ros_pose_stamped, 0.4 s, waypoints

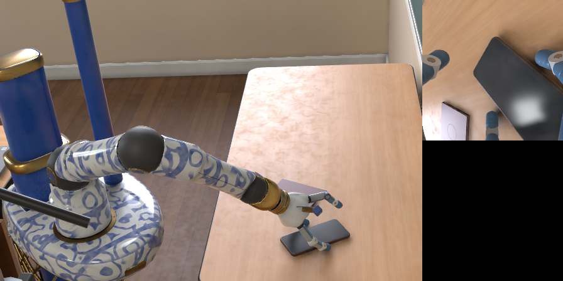R 420 472 36, 19 69 -70, -18 -68 -72, 108, tips 0 -62 146, 54 31 147, -54 30 147. Camera 1457 -483 1147, -72 46 -51, 59 80 -11
pose: {position: {x: 0.4201, y: 0.4718, z: 0.0361}, orientation: {x: -0.914, y: 0.119, z: -0.052, w: 0.385}}
gripper: {position: 0.1083}
thumb: {thumb_x: 0.0000, thumb_y: -0.0625, thumb_z: 0.1463}
index: {index_x: 0.0541, index_y: 0.0306, index_z: 0.1469}
middle: {middle_x: -0.0540, middle_y: 0.0302, middle_z: 0.1469}

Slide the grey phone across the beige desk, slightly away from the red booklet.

pose: {position: {x: 0.4184, y: 0.4678, z: 0.0321}, orientation: {x: -0.914, y: 0.119, z: -0.053, w: 0.385}}
gripper: {position: 0.0890}
thumb: {thumb_x: 0.0000, thumb_y: -0.0523, thumb_z: 0.1469}
index: {index_x: 0.0481, index_y: 0.0279, index_z: 0.1469}
middle: {middle_x: -0.0477, middle_y: 0.0273, middle_z: 0.1468}
